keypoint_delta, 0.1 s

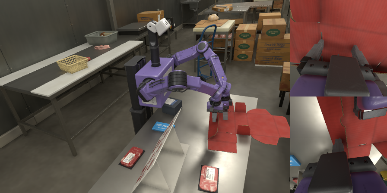R 354 830 1081, 0 100 1, 94 0 -33, 0. L 462 867 1178, 11 99 -4, -33 0 -94, 93. Base. Camera 883, -6 49 87, 99 12 0

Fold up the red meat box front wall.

R514522493500499499500499499 L500512500498500496501500505 B500500500
